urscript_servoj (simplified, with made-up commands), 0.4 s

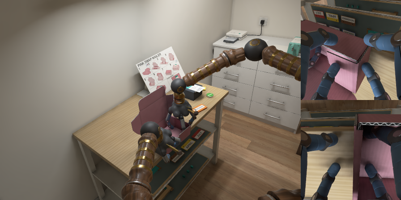R joints 24 100 -116 81 102 -69 9, 778 -132 826, 0 -6 -100, 73 68 -4, 81, tips 0 -46 179, 53 -11 181, 3 55 181, -46 0 179. L joints 52 81 -95 107 88 -56 9, 710 99 870, 19 -51 -84, -67 56 -49, 73, tips 0 46 179, 46 0 179, 0 -47 179, -46 1 179. Torso joints 229. Base. Camera 172 698 1683, 60 -59 -54, -74 -67 -10
right: servoj([0.4213, 1.7402, -2.0185, 1.4067, 1.7824, -1.2124, 0.1591])
right: rq_move(149)
right: set_thumb([0.000, -0.046, 0.179])
right: set_index([0.053, -0.011, 0.181])
right: set_middle([0.003, 0.055, 0.181])
right: set_ring([-0.046, 0.000, 0.179])
left: servoj([0.9006, 1.4118, -1.6576, 1.8681, 1.5433, -0.9735, 0.1625])
left: rq_move(159)
left: set_thumb([0.000, 0.046, 0.179])
left: set_index([0.046, 0.000, 0.179])
left: set_middle([0.000, -0.047, 0.179])
left: set_ring([-0.046, 0.001, 0.179])
set_torso([0.229])
set_base([0.000, 0.000, 0.0000])

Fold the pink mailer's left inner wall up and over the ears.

right: servoj([0.4000, 1.7190, -2.0566, 1.3806, 1.7728, -1.1968, 0.1572])
right: rq_move(170)
right: set_thumb([0.000, -0.045, 0.179])
right: set_index([0.049, -0.003, 0.180])
right: set_middle([-0.002, 0.046, 0.180])
left: servoj([0.8934, 1.4100, -1.6587, 1.8555, 1.5477, -0.9763, 0.1574])
left: rq_move(161)
left: set_middle([-0.001, -0.046, 0.179])
left: set_ring([-0.047, 0.000, 0.179])
set_base([0.000, 0.000, 0.0002])
